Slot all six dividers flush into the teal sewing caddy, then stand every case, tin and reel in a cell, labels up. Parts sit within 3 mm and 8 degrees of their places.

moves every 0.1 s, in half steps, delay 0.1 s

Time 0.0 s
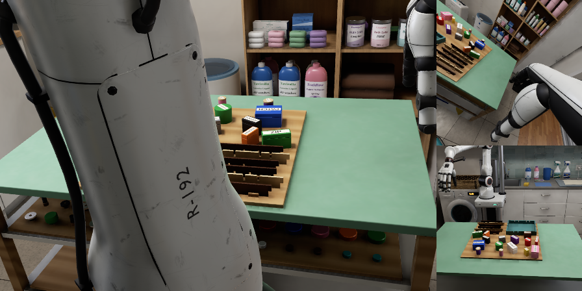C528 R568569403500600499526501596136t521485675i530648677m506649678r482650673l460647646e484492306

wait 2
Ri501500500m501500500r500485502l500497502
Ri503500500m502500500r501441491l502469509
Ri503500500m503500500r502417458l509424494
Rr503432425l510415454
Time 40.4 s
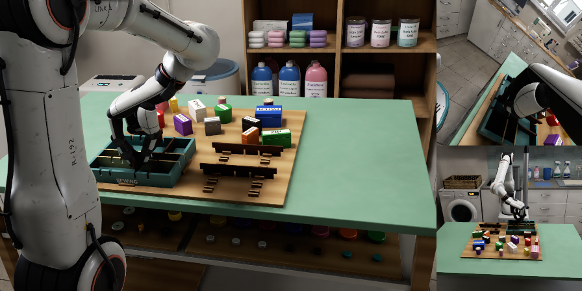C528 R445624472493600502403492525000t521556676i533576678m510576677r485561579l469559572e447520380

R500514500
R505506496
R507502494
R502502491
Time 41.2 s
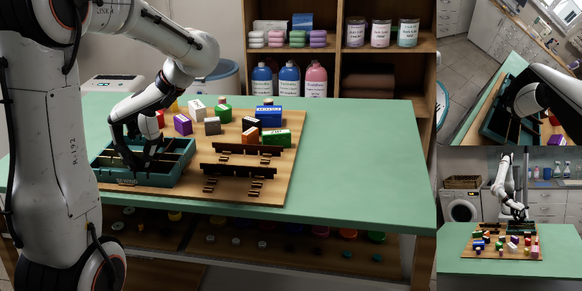C528 R445627472493600502403492525000t521555676i533575678m510575677r485561579l469559572e447520381

hold
R502500499
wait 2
R500504500t501514495i499494498m499493497
R499508498t500506498i500498499m499497499
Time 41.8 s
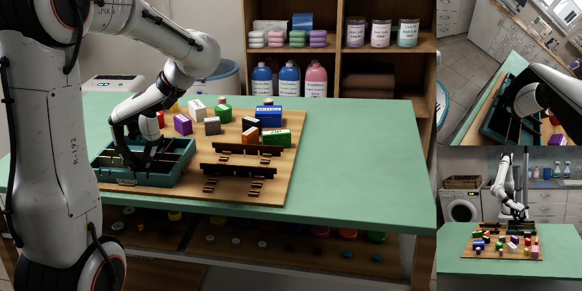C528 R445628472493600502403492525000t521555676i533576678m510575677r485561579l469559572e447521382

R499506498t500499500i500501500m500501500
Rt500499500
R501492498t500499500i499502500m500502500
R501482498t500498500i500502500m500502500
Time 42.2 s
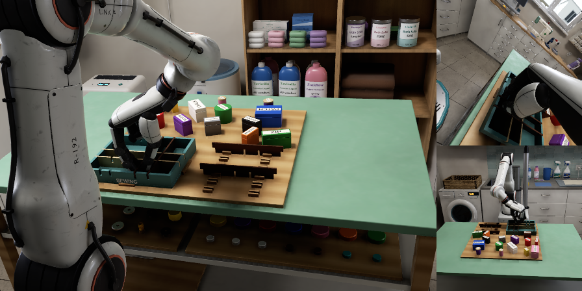C528 R445629472493600502403492525002t521554676i533577678m510577678r485561579l469559572e447521382

R501466498t500496500i500505500m500505500r500500501l500500501
R504454499500504500500t500491500i500510500m500510500r500499502l500499502
R518466499500518500500t500493500r500497508l501497507
R536488496500534500500r500498505l501498505
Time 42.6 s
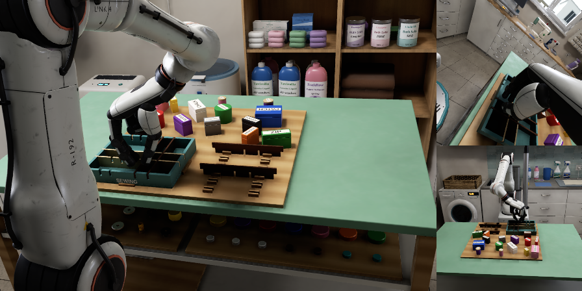C528 R446621472493600503404492528017t521547676i533585678m509585678r486560581l468559574e446520377

R552500494501552502500i501501500r500498509l501498507
R564502493501564502500r500499507l501499506
R568504492502570499500r500499506l501498504
R568506492501570498500l501500502
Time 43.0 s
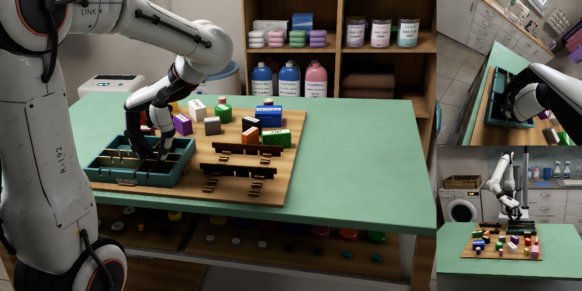C528 R456621471493600504419491558022t521545676i534588678m509588678r486558591l469556582e443519371

R568506492501568498500l501500501
R568506492501568498500r500500501
R569506494503570497500
R567504494503570497500
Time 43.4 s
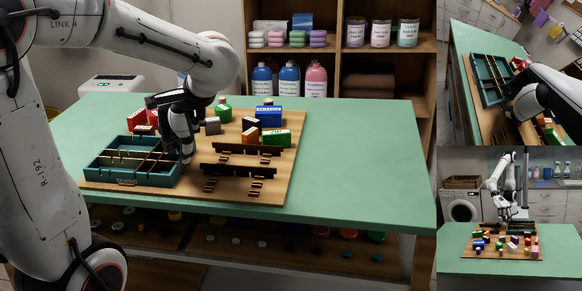C528 R473623470496600508466492594022t521545676i534588678m509588678r486557594l470555584e435520359

R562504493501564496500
R559504494501560496500
R547502498501548496500
R534500497501536496500
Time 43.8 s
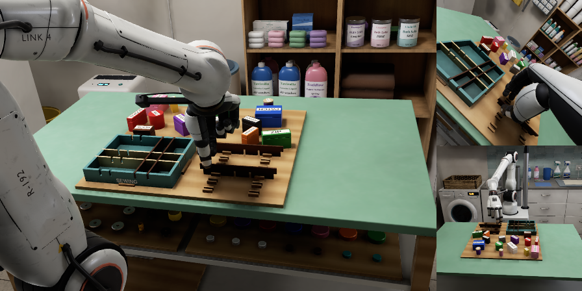C528 R486624469500600509512491599022t521545676i534588678m509588678r486557594l470555584e432521353

R520500499501522496500
R508500500
hold
hold
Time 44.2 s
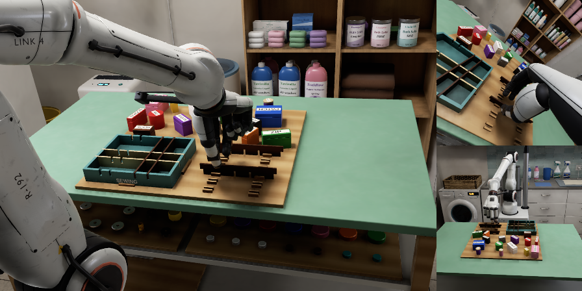C528 R490624469503600509525491596022t521545676i534588678m509588678r486557594l470555584e431521352

R499504498m500499500
R499518498t500504500i500495500m500495500
R500532500
R500532500t500504500i500495500m500495500
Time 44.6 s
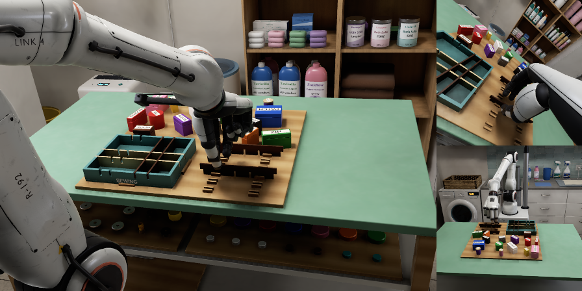C528 R490627469503600509525491596017t521547676i534585678m509585678r486557594l470555584e432520354

R500522500t500504500i500495500m500495500
R499510498i500495500m500495500
Rt500504500i500494500m500494500
Rt500504500i500494500m500494500
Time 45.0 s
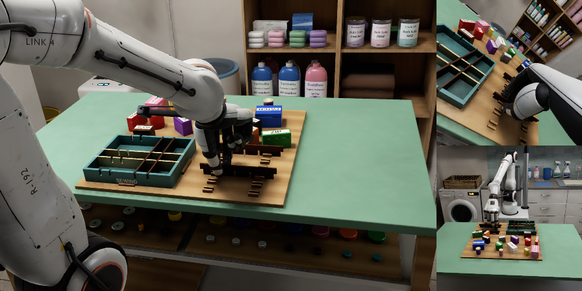C528 R490631469503600509525491596007t521551676i534580678m509579678r486557594l470555584e433520355

Rt500504500
Rt500502499i499498499m499498499
R500494500t501509497i498496498m499496497r500500497l500501498
R500478500t502516494i498493496m499493495r500500496l501500496
